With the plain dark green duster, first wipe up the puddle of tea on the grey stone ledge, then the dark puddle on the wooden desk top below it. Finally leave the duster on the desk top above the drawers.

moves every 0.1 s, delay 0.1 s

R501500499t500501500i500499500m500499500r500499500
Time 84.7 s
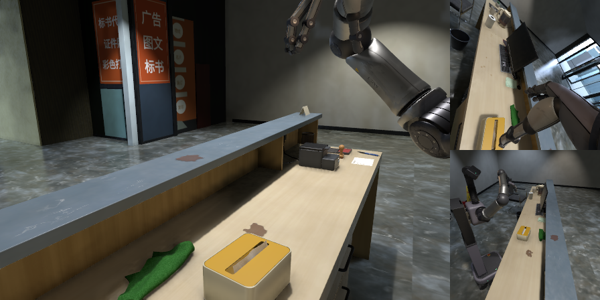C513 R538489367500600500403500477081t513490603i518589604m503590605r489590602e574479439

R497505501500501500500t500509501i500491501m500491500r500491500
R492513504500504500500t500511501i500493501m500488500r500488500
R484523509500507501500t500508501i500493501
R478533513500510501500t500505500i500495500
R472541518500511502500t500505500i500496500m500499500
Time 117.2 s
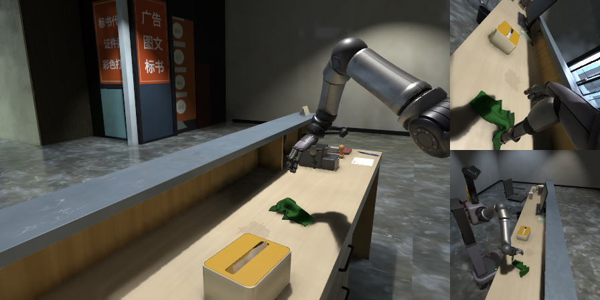C513 R567576499500600500410500456079t513494604i518585605m503585605r490586602e580487454

hold
hold
hold
hold
hold
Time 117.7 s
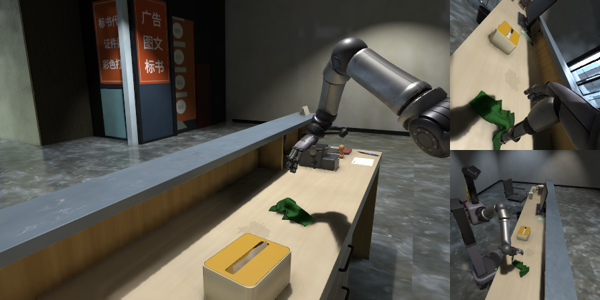C513 R567576499500600500410500456079t513494604i518585605m503585605r490586602e580487454

done
